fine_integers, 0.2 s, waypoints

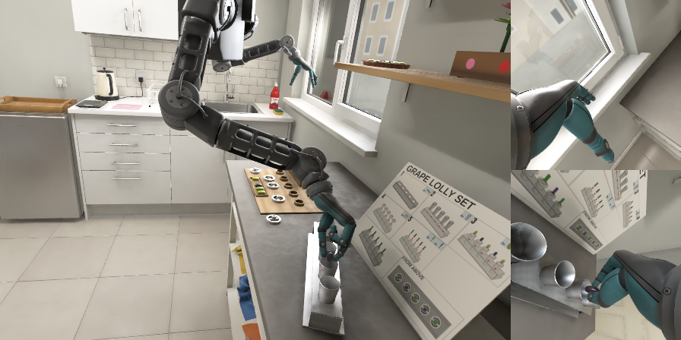R 447 -568 116, -15 -56 -82, 97 -26 0, 4, tips 16 33 124, 15 61 126, 7 44 67, -10 41 60. L 323 499 384, 0 0 -100, -100 0 0, 96, tips 15 12 123, 21 -106 124, 4 -106 125, -13 -107 122. Base. Camera 334 -1195 553, -12 92 -37, 98 16 8
44703,-56757,11638,21325,16339,-6711,383,1642,3338,12424,1546,6053,12556,675,4389,6750,-1004,4113,6032,32306,49904,38363,22204,-22224,5,9600,1504,1199,12309,2111,-10569,12423,396,-10622,12529,-1255,-10691,12154,0,0,0

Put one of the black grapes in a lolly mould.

44592,-56659,11239,21325,16342,-6713,0,1650,3734,12323,1561,5640,12410,671,4394,6769,-1006,4111,5991,32307,49896,38362,22203,-22227,11,9600,1504,1196,12309,2112,-10564,12424,395,-10617,12530,-1256,-10691,12154,-3,5,0
